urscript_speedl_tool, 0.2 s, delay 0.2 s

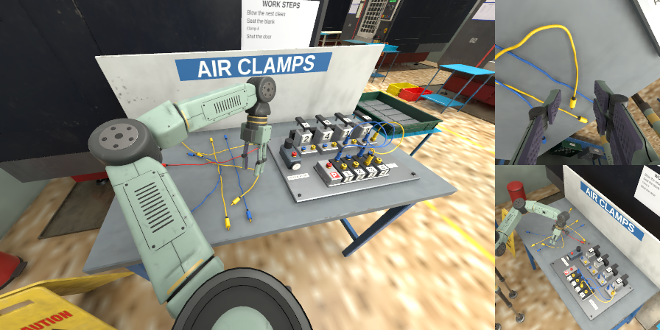R 15 402 408, -9 93 -36, 82 -14 -56, 45. Base. Head -4 44. Camera 493, 0 69 72, 100 0 0

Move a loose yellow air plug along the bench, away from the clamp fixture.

speedl(in_tool([-0.119, -0.012, 0.093, 0.05, -0.27, 0.32]), a=5)
rq_move(205)
set_base([0.000, 0.000, 0.00])
set_head([0.00, 0.00])
